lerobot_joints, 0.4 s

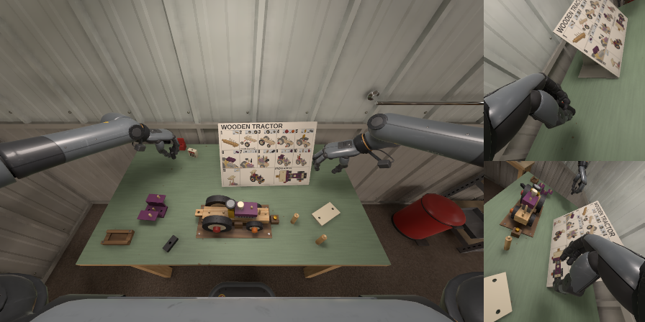R joints 63 90 -80 103 130 -45 -64, 522 -321 1015, 1 0 -100, 34 94 0, 43, tips 17 17 123, 26 77 125, 6 76 124, -13 40 67. L joints 55 79 -70 100 96 -35 -13, 609 295 1008, -1 -1 -100, -76 65 0, 9, tips 17 -34 123, 25 -62 125, 6 -58 124, -14 -43 56. Torso joints 778. Base. Head 0 50. Camera 127 0 1529, 64 0 -77, 0 -100 0
{"right_j1.pos": 63.5, "right_j2.pos": 89.8, "right_j3.pos": -80.3, "right_j4.pos": 103.2, "right_j5.pos": 130.1, "right_j6.pos": -45.1, "right_j7.pos": -64.0, "right_grip.pos": 45, "right_thumb_x.pos": 17.0, "right_thumb_y.pos": 17.2, "right_thumb_z.pos": 123.2, "right_index_x.pos": 26.3, "right_index_y.pos": 76.8, "right_index_z.pos": 124.5, "right_middle_x.pos": 5.6, "right_middle_y.pos": 76.5, "right_middle_z.pos": 124.0, "right_ring_x.pos": -13.1, "right_ring_y.pos": 40.2, "right_ring_z.pos": 66.6, "left_j1.pos": 54.7, "left_j2.pos": 79.0, "left_j3.pos": -69.9, "left_j4.pos": 99.8, "left_j5.pos": 95.7, "left_j6.pos": -35.4, "left_j7.pos": -13.3, "left_grip.pos": 9, "left_thumb_x.pos": 17.3, "left_thumb_y.pos": -34.3, "left_thumb_z.pos": 123.1, "left_index_x.pos": 24.8, "left_index_y.pos": -61.8, "left_index_z.pos": 124.5, "left_middle_x.pos": 5.6, "left_middle_y.pos": -57.8, "left_middle_z.pos": 123.7, "left_ring_x.pos": -13.6, "left_ring_y.pos": -43.1, "left_ring_z.pos": 56.0, "t1.pos": 778.1, "forward.pos": 0.0, "left.pos": 0.0, "turn_left.pos": 0.0, "pan.pos": 0.1, "tilt.pos": 50.0}

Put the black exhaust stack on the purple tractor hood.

{"right_j1.pos": 63.5, "right_j2.pos": 89.8, "right_j3.pos": -80.4, "right_j4.pos": 103.2, "right_j5.pos": 130.1, "right_j6.pos": -45.1, "right_j7.pos": -64.0, "right_grip.pos": 45, "right_thumb_x.pos": 17.1, "right_thumb_y.pos": 17.5, "right_thumb_z.pos": 123.2, "right_index_x.pos": 26.2, "right_index_y.pos": 76.9, "right_index_z.pos": 124.5, "right_middle_x.pos": 5.6, "right_middle_y.pos": 76.0, "right_middle_z.pos": 123.9, "right_ring_x.pos": -13.2, "right_ring_y.pos": 40.6, "right_ring_z.pos": 66.5, "left_j1.pos": 57.3, "left_j2.pos": 80.9, "left_j3.pos": -63.9, "left_j4.pos": 108.0, "left_j5.pos": 106.1, "left_j6.pos": -45.9, "left_j7.pos": -27.1, "left_grip.pos": 0, "left_thumb_x.pos": 18.0, "left_thumb_y.pos": -44.7, "left_thumb_z.pos": 120.1, "left_index_x.pos": 23.8, "left_index_y.pos": -54.2, "left_index_z.pos": 122.3, "left_middle_x.pos": 5.6, "left_middle_y.pos": -53.6, "left_middle_z.pos": 122.6, "left_ring_x.pos": -13.5, "left_ring_y.pos": -43.1, "left_ring_z.pos": 55.9, "t1.pos": 778.0, "forward.pos": 0.1, "left.pos": 0.0, "turn_left.pos": 0.0, "pan.pos": 0.1, "tilt.pos": 50.1}
